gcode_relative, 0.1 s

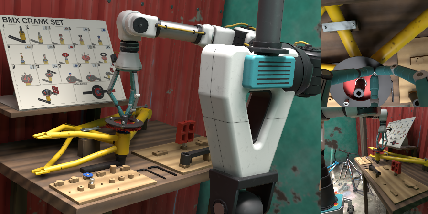R 583 -63 156, -3 -2 -100, -45 -89 3, 5, tips 0 -8 199, 7 5 199, -9 5 199. Base. Camera -675 800 531, 76 -61 -22, -60 -79 11

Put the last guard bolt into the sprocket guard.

G91 G1 X-0.3 Y-0.1 Z0.1 A-0.1 B-0.5 C-11.0 S0.0
